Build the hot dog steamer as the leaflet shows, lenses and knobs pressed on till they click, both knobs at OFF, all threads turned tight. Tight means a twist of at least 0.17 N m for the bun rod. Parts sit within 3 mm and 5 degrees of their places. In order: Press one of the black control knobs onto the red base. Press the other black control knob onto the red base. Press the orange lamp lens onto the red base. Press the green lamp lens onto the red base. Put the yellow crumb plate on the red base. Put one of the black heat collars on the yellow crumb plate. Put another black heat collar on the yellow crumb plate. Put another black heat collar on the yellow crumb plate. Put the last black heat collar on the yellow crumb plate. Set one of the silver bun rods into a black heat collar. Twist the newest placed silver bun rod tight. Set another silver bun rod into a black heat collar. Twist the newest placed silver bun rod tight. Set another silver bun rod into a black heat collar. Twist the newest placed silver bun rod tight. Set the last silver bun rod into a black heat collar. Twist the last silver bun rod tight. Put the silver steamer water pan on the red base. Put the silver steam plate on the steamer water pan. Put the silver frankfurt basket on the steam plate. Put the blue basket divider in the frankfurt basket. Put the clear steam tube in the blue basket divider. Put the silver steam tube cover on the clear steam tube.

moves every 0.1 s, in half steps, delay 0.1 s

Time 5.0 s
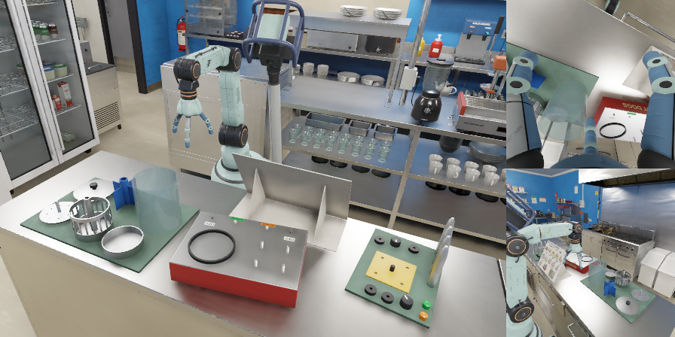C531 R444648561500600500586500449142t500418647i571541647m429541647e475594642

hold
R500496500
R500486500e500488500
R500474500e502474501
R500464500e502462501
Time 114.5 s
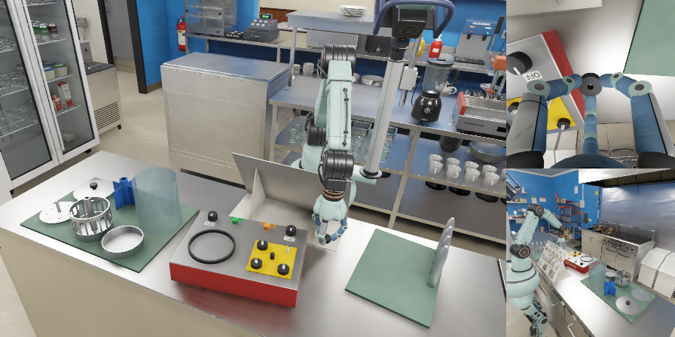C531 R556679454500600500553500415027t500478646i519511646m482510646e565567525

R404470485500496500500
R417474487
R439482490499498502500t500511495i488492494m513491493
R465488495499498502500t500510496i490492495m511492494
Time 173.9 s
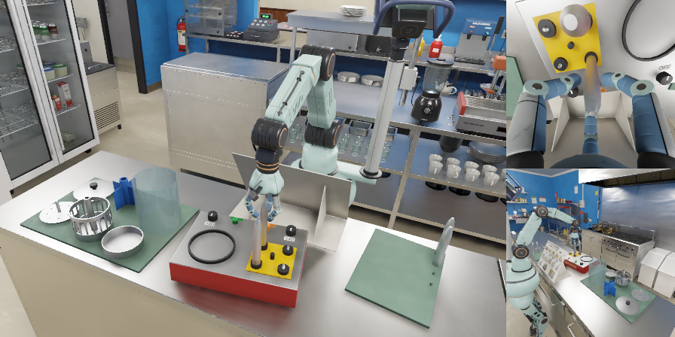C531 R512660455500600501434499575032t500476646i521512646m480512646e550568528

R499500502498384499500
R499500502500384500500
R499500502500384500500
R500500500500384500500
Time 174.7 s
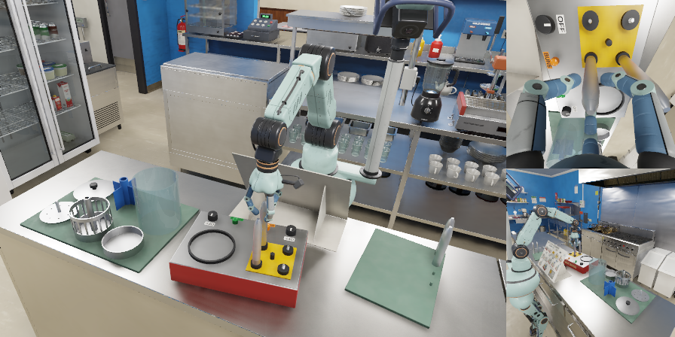C531 R512659455500600500437500422032t500476646i521512646m479512646e550568528

R502500501500384500500
R500500500500382500500
R500500500500386500500
R500500500500384500500
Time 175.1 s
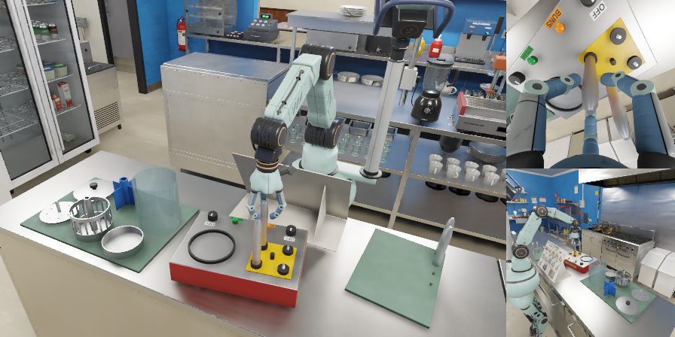C531 R512659455500600500520500402032t500476646i521512646m479512646e550568528

R500500500500382500500
R500500500500382500500
R500500500500382500500
R500500500500384500500
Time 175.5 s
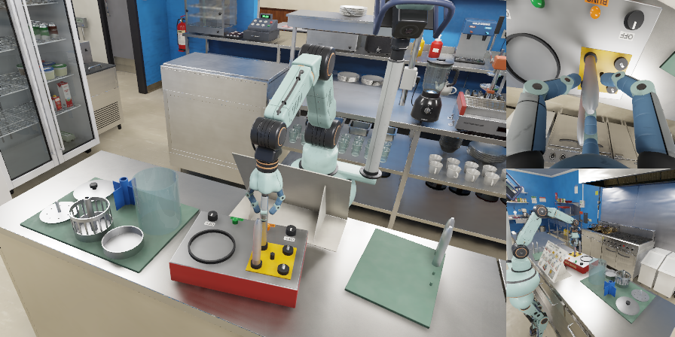C531 R512659455500600500588500452032t500476646i521512646m479512646e550568528

R500500500500384500500
R500500500500382500500
R500500500498392499500
R500500500498406499500
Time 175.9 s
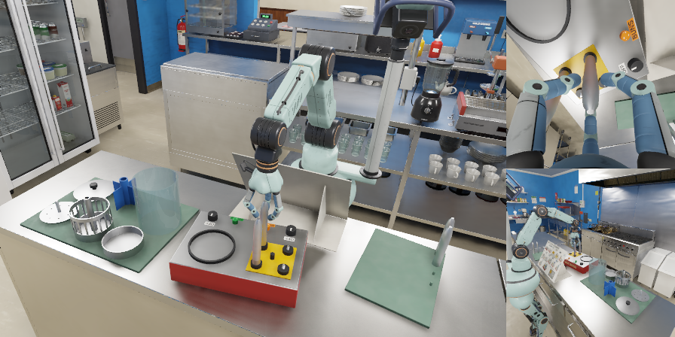C531 R512659455500600501593500537032t500476646i521512646m479512646e550568528

R500500500499432502500
R500500500499470502500
R500500500500492500500
hold
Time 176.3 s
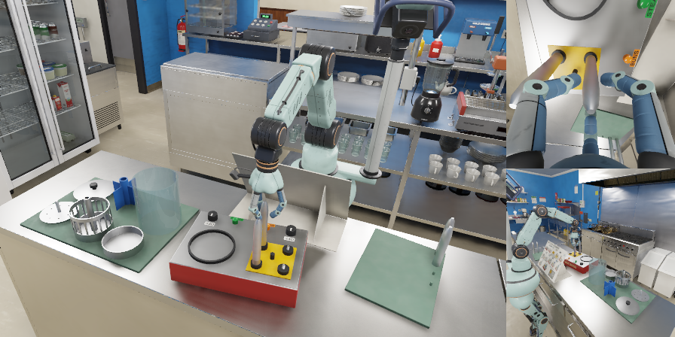C531 R512659455500600500565500576032t500476646i521512646m479512646e550567528

hold
Rt500503500i496498500m504498500
hold
Rt500503500i496498500m504498500
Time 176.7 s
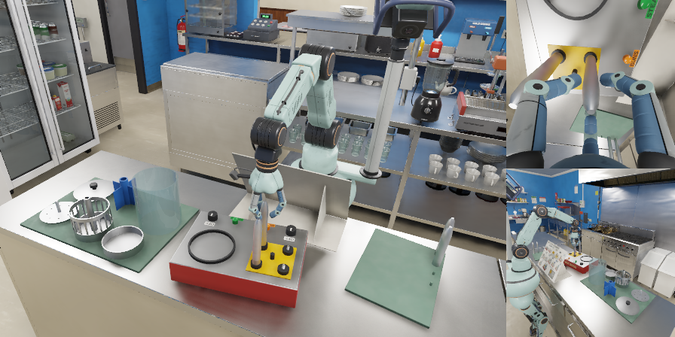C531 R512659455500600500564500577028t500478646i520511646m481511646e550568528

Rt500503501i496498500m504498500
Rt500503501i496498500m504498500
Rt500504500i498499500m501499500
Rt500501499i498499499m502499499
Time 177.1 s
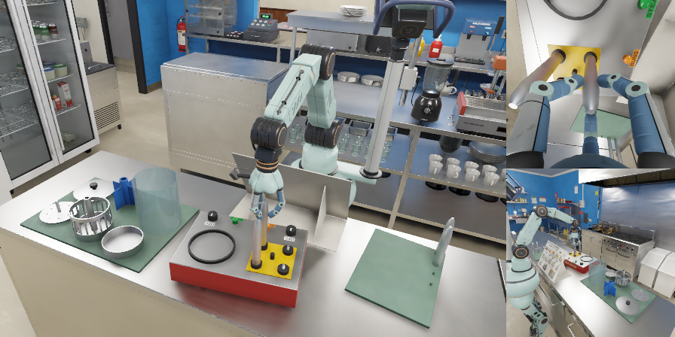C531 R512659455500600500564500577021t500481647i516509647m484509647e550568528

Rt500508496i488493494m511493494
Rt500516492i479488487m521488487
Rt500521489i474485482m526485482
R500500500500518500500
R500500500500552500500
R500500500500582500500
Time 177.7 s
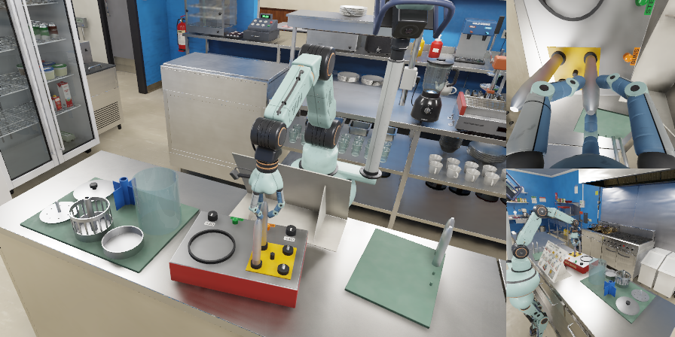C531 R512660455500600500572500570018t500483646i515508646m486509646e550568528

R500500500500604500500
R500500500500610500500
R500500500500614500500
R500500500500618500500
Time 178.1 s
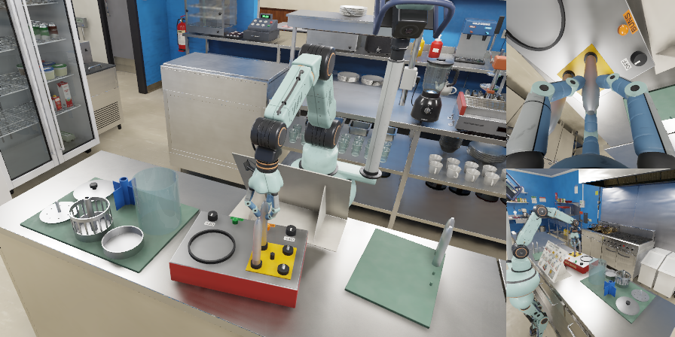C531 R511660455500600500600500501018t500483646i515508646m486509646e550568528

R500500500501618498500
R500500500501616498500
R500500500500616500500
R500500500500618500500i474487483
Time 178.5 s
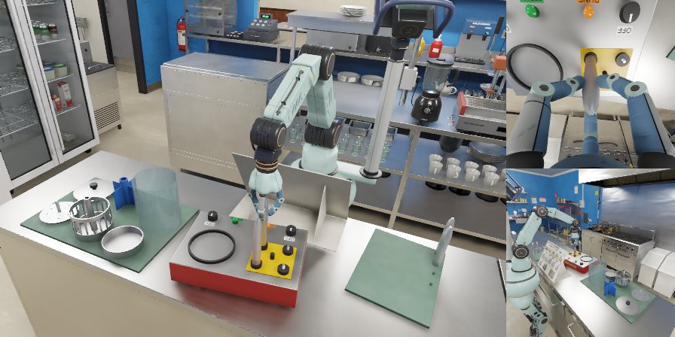C531 R511660455500600500564500423017t500483646i515508646m486509646e550568528

R500500500500616500500
R500500500500616500500
R501500498500616500500
R500500500500616500500
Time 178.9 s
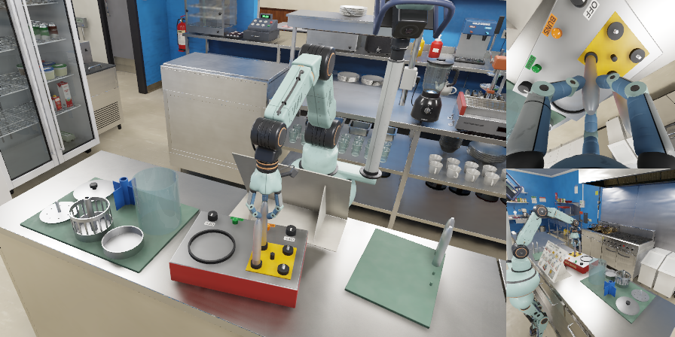C531 R511660455500600500484500401018t500483646i515508646m486509646e550568528

R500500500500618500500
R500500500500618500500
R500500500500616500500
R500500500500616500500
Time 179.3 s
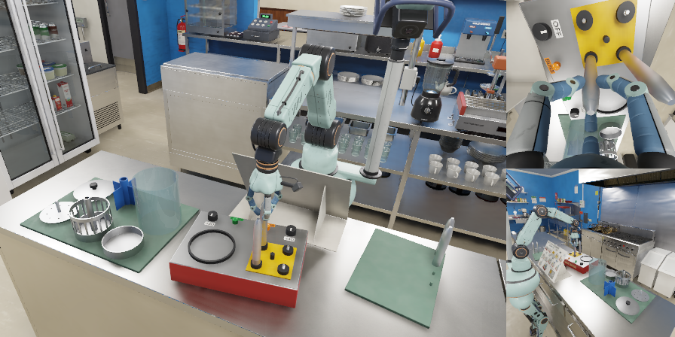C531 R512660455500600500414500450017t500483646i515508646m486509646e550568528

R500500500500616500500
R500500500500618500500
R500500500500618500500
R500500500500616500500i473488483m524485483
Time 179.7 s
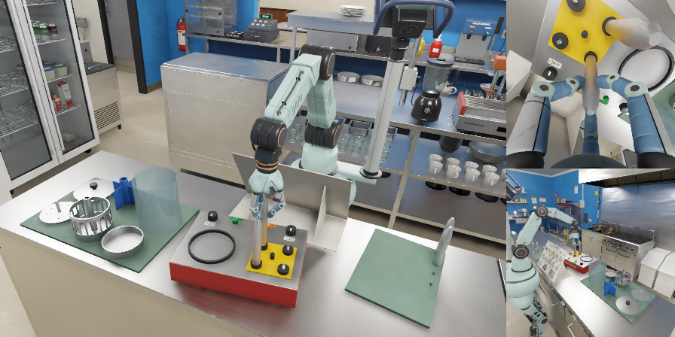C531 R512660455500600500406500534017t500483646i515508646m486509646e550568528

R500500500500616500500
R500500500500616500500
R500500500500614500500
R500500500502608501500
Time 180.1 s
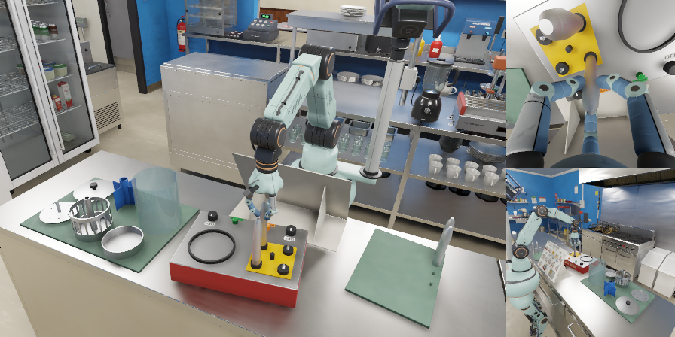C531 R512660455500600500464500593017t500483646i515509646m486509646e550568528

R500500500502596501500
R500500500500566500500
R500500500500532500500
hold
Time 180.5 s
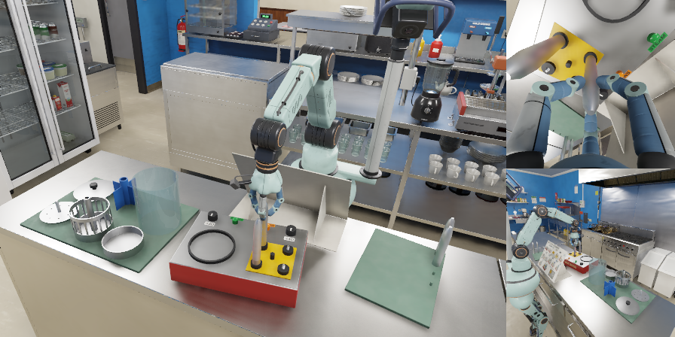C531 R512660455500600500523500597017t500483646i515509646m486509646e550568528

hold
R500500500500500500500t500515492i480490488m519488488
R500498500t500505498i493497497m507496497
Rt500499500i501500500m499500500
Rt500497500i502501500m498501500
Rt500496500i504502500m496502500
hold
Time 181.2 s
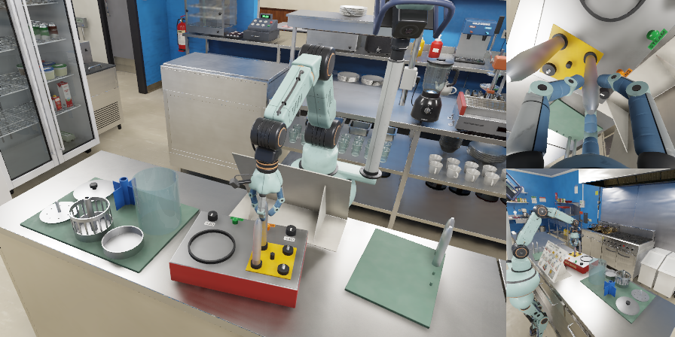C531 R512660455500600500525500597023t500480646i517510646m483510646e550568528

Rt500498500
Rt500498500m498501500
Ri501501500
hold
R500500500500494500500t500499500
R500500500500466500500
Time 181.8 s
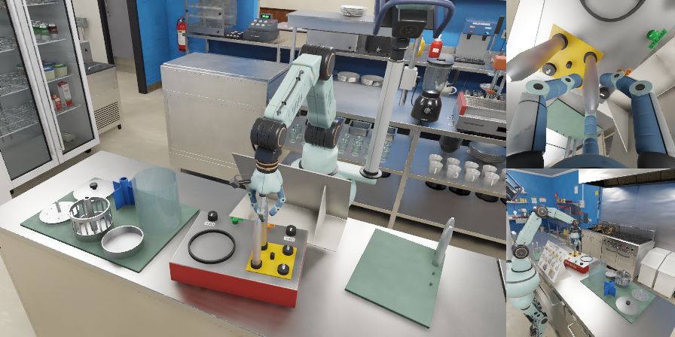C531 R512660455500600500524500597030t500477646i520512646m480512646e550568528

R500502500500434500500
R500502500500408500500
R500500500500392500500
R500500500498384499500
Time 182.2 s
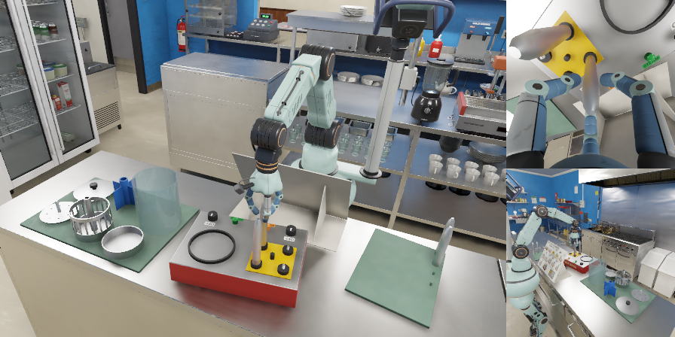C531 R511660455500600500481500598031t500476646i520512647m480512646e550568528

R500500500498384499500
R500500500500384500500
R500500500500384500500
R500500500500386500500
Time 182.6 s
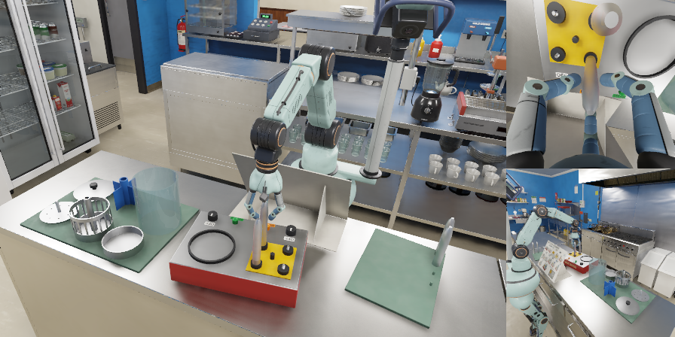C531 R512660455500600500413500549031t500476646i520512647m480512646e550568528

R500500500500382500500
R500498500500382500500
R500500500500382500500
R500500500500384500500
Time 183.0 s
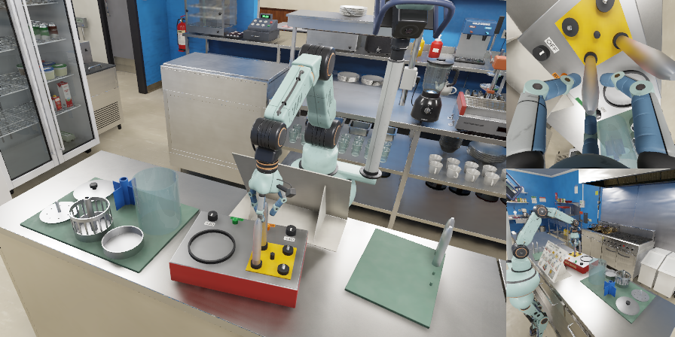C531 R512660455500600500406500466031t500476646i520512647m480512646e550568528

R500500500500384500500
R500500500500382500500
R500500500500382500500
R500500500500382500500
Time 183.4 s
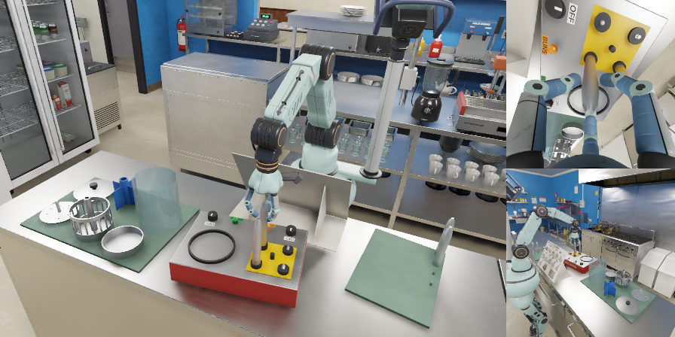C531 R512660455500600500465500406031t500476646i520512647m480512646e550568528

R500500500500384500500
R500500500500384500500
R500500500500384500500
R500500500500382500500
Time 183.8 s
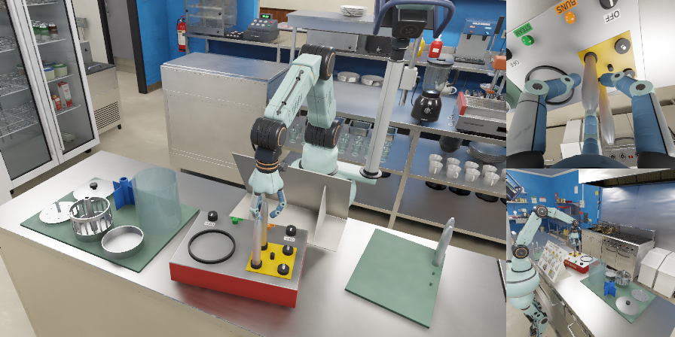C531 R512660455500600500549500413031t500476646i520512647m480512646e550568528

R500500500500384500500
R500500500500384500500
R500500500500386500500
R500500500500384500500
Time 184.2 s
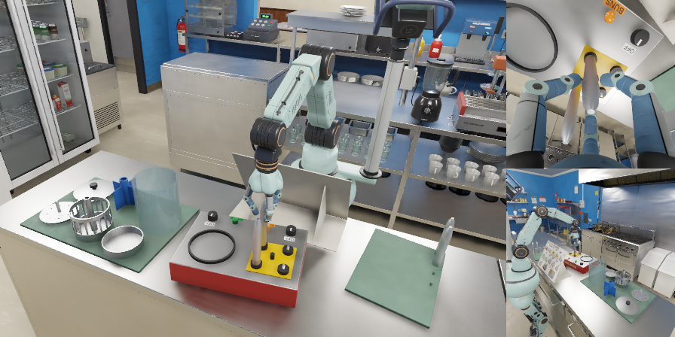C531 R512660455500600500598500482031t500476646i520512647m480512646e550568528

R500500500499386502500
R500500500499398502500
R502500501500416500500
R500500500500452500500
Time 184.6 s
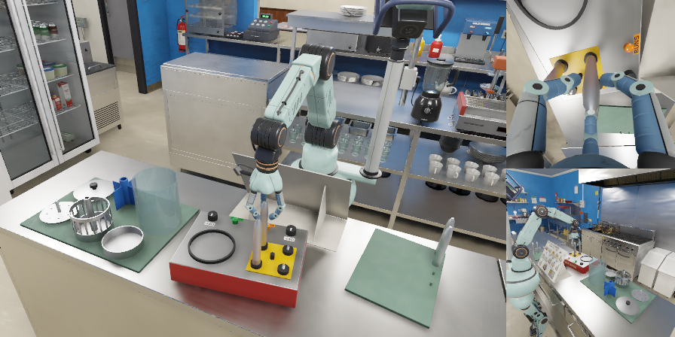C531 R511660455500600500580500560031t500476646i520512647m480512646e550568528

R500500500500484500500
hold
hold
R500500500500500500500t500504500i496497500m504498500
hold
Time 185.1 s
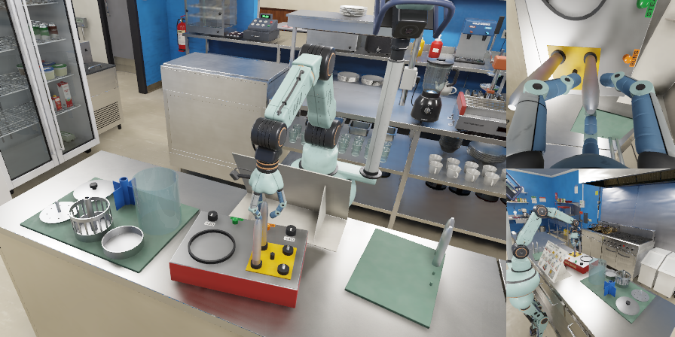C531 R512660455500600500565500576031t500476646i520512647m480512646e550568528

Rt500504500i496497500m504498500
Rt500504500i496498500m504497500
Rt500504500i498499500m504497500
Rt500501500i498499499m501499499
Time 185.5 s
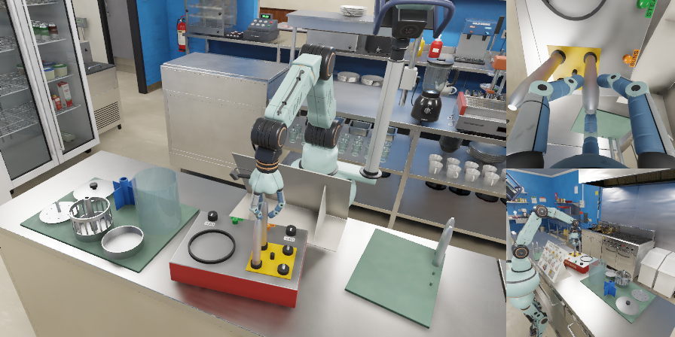C531 R512660455500600500565500576021t500481647i516509647m484509647e550568528

Rt500507496i488493494m511494494
Rt500515492i479488487m520489487
R500500500500506500500t500520489i474485482m526485483
R500498500500534500500m525486483
R500498500500566500500
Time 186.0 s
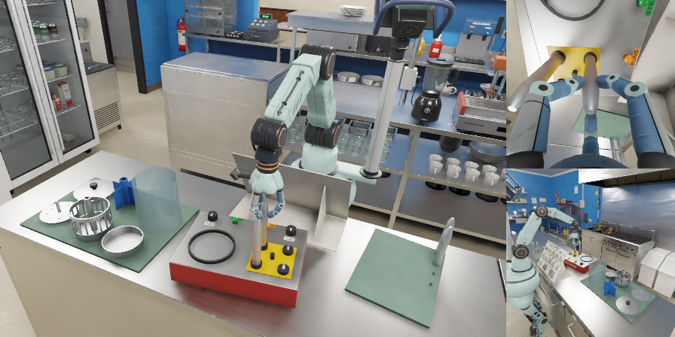C531 R512660455500600500569500573018t500483646i515508646m486509646e550568528

R500498500500594500500m523486484
R500498500500610500500
R500498500500616500500
R500498500500616500500
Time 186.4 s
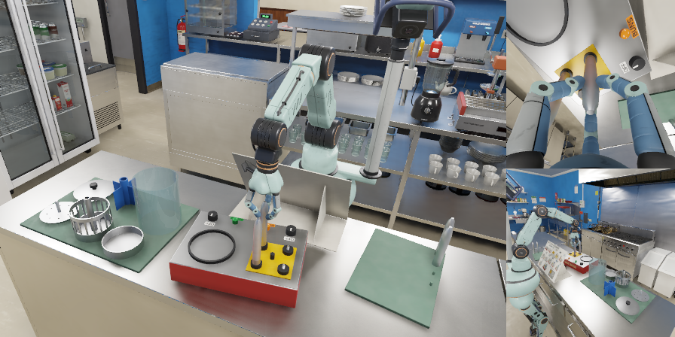C531 R512660455500600500599500510018t500483646i515508646m486509646e550568528

R500498500500618500500
R500498500500616500500
R500498500500616500500
R500498500500614500500
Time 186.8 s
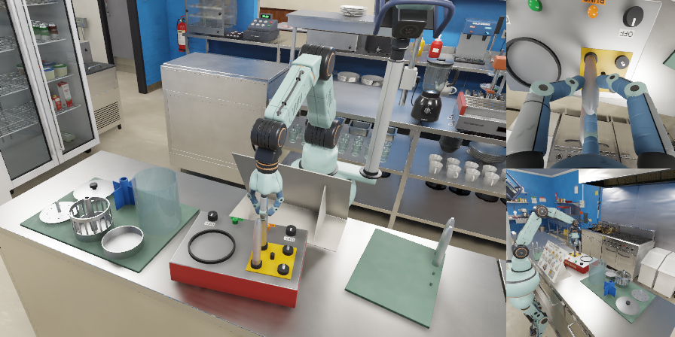C531 R512660455500600500572500430018t500483646i515508646m486509646e550568528

R500498500500616500500
R500498500500618500500
R500498500500616500500
R500498500500618500500
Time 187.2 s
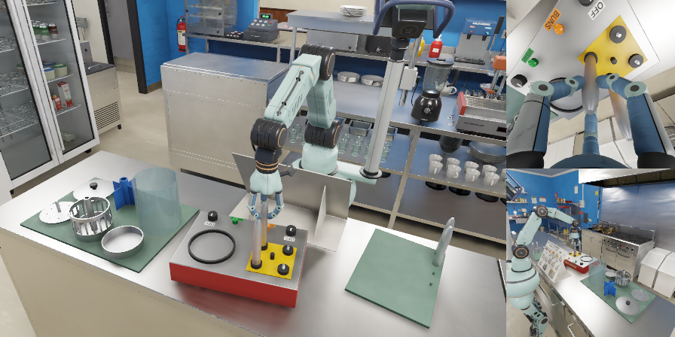C531 R511660455500600500493500400018t500483646i515508646m486509646e550568528

R500498500500616500500
R500498500500618500500
R500498500500618500500
R500498500500618500500
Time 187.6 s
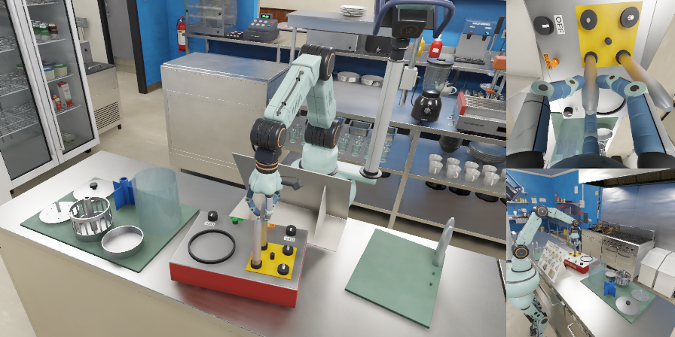C531 R511660455500600500420500440018t500483646i515508646m486509646e550568528

R500498500500618500500
R500500500500616500500
R501498498500614500500
R501498498500616500500
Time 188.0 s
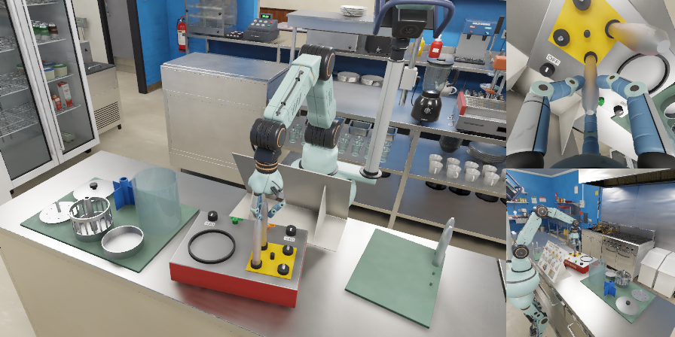C531 R511660455500600500403500523018t500483646i515508646m486509646e549568528

R500500500500618500500
R500498500500614500500
R501498498502616501500
R501500498502612501500
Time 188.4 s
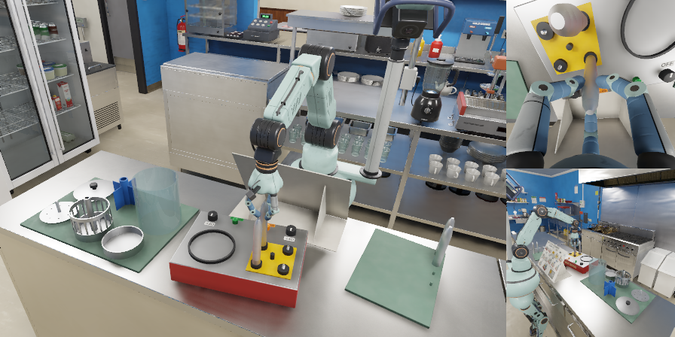C531 R512660456500600500455500589018t500483646i515508646m486509646e550568528

R500500500500604500500i475486483m523485484
R500498500500584500500
R500498500500548500500
R500498500500516500500
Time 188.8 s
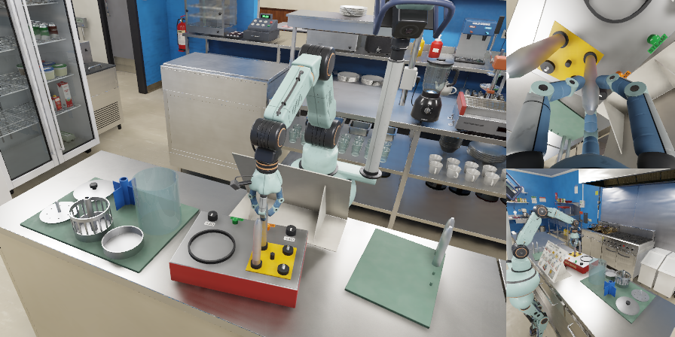C531 R512660455500600500522500597017t500483645i515508646m486508646e550568528

hold
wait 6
R500496500t500510495i487492493m512492493
Rt500501500i499500500m501500500
Rt500498500i502501500m498501500
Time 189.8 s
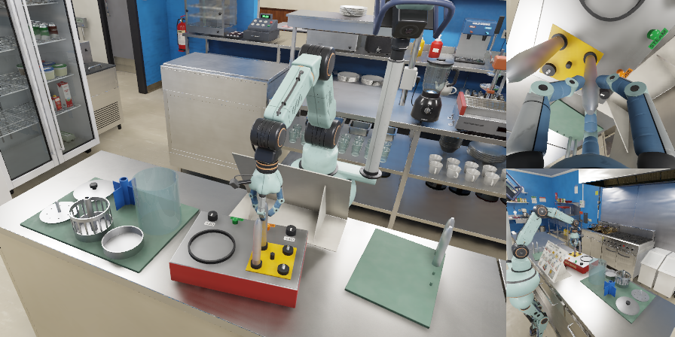C531 R512660455500600500525500597018t500482646i515508646m485509646e550568528

R500496500t500496500i503502500m497502500
hold
hold
Rt500499500i502501500m498501500
Rt500499500i502501500m498501500
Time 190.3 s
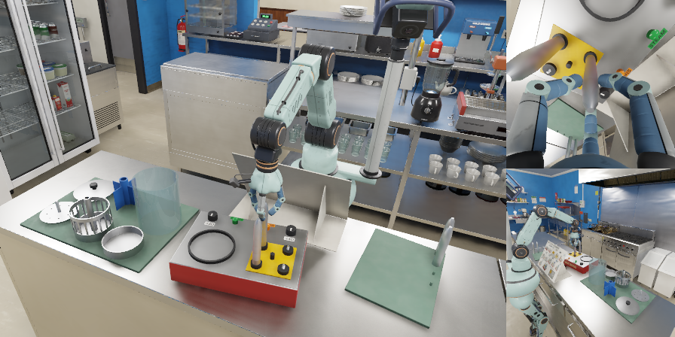C531 R512659455500600500525500597027t500478646i519511647m481511646e550568528

Rt500498500i502501500m498501500
hold
R500500500500484500500t500499501m499500500
R500502500500454500500
R500502500500426500500
R500500500500408500500
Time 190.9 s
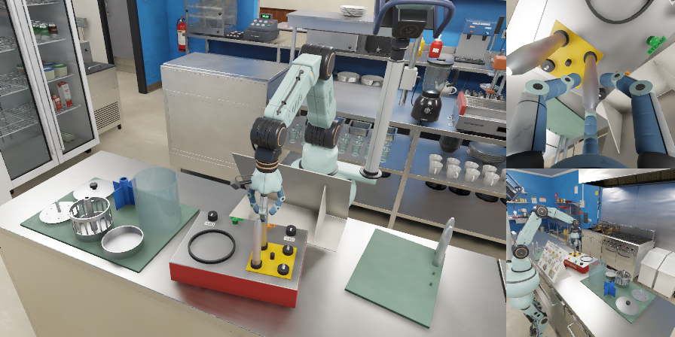C531 R512660455500600500510500600031t500476647i520512647m480512646e550568528

R500500500500396500500
R500500500500394500500
R500500500500394500500
R500500500498394499500
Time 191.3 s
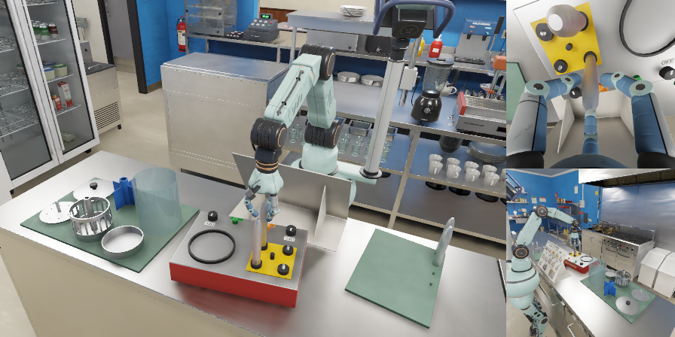C531 R512660456500600500440500580031t500476647i520512647m480512646e550568528

R500500500498394499500
R500500500500394500500
R500500500500392500500
R500500500500392500500
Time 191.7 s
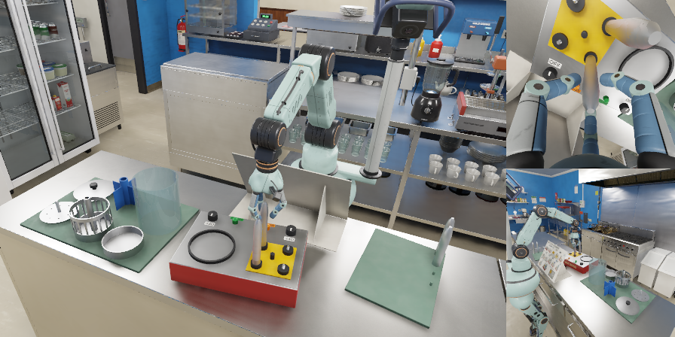C531 R512660456500600500401500514031t500476647i520512647m480512646e550568528

R500500500500394500500
R500500500500396500500
R500500500500394500500
R500500500500392500500
